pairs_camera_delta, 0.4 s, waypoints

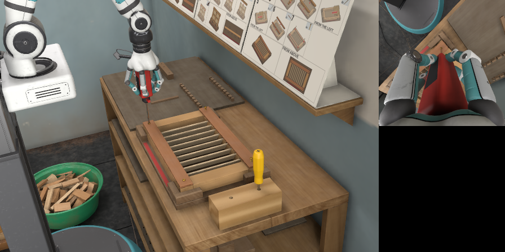R -150 -124 1599, 4 85 53, 97 -17 20, 39, tips 0 -29 145, 27 -12 146, 21 19 145, -6 25 144, -23 -3 144. Base. Camera 882, -8 -86 -50

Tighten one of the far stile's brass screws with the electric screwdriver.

position x=+0 y=-5 z=-2 rotation rx=-0.4 ry=-7.7 rz=-4.5 grip=-15 thumb thumb_x=+0 thumb_y=+29 thumb_z=-17 index index_x=-39 index_y=+16 index_z=-29 middle middle_x=-26 middle_y=-27 middle_z=-24 ring ring_x=+14 ring_y=-34 ring_z=-25 little little_x=+34 little_y=+7 little_z=-24 | base forward=+0 left=+0 turn_left=+0.0
